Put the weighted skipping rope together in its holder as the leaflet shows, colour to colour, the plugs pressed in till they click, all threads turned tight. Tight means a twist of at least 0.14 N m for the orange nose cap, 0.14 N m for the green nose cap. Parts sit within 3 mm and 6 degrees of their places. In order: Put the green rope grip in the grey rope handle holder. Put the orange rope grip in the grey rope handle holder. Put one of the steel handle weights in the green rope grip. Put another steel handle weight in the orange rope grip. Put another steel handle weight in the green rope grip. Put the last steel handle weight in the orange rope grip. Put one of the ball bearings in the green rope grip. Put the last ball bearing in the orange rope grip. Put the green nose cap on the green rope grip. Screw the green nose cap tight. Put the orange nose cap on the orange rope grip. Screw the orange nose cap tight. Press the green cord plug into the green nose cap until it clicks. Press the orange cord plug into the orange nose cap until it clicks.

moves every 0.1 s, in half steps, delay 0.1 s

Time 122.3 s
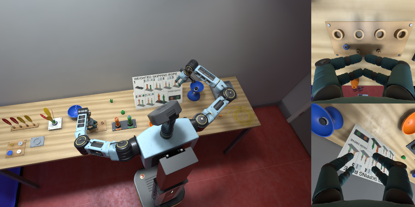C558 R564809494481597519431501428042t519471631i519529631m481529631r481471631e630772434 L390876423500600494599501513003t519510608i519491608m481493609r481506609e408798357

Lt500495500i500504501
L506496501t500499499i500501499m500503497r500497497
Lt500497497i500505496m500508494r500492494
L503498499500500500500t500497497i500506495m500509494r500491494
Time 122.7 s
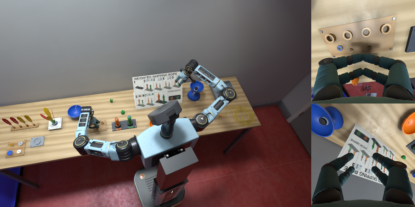C558 R564809494482597518431500428042t519471631i519529631m481529631r481471631e630772434 L394873424500600493600500503000t519507609i519493609m481494610r481506610e408797355

Lt500499500i500502499m500504498r500496498
Lm500503498r500497498
hold
L497488497500498500500t500501500i500499500m500501498r500499498
L491468496500492500500t500507500i500493500m500494499r500507499
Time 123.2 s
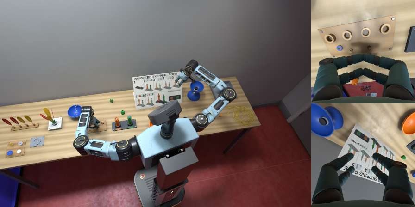C558 R564809494481596519431500428042t519471631i519529631m481529631r481471631e630772434 L394873424500600493600500503000t519507609i519494608m481494610r481506610e408797356

L467468491500474500500t500513500i500487500m500486499r500515499
L430490484500446500500t500513501i500486501m500484500r500516500
L411526479500432500500t500509500r500512500
L412556480500434500500m500494500r500506500
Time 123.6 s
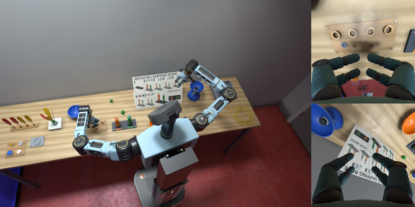C558 R564809494481596519431500428042t519471631i519529631m481529631r481471631e630772434 L390870423501600493599500513018t519518609i519484609m481484609r481517609e407795355

L435568484500450500500i500498500
L461566489501470503500
L484552493
L495532496m500501500r500499500
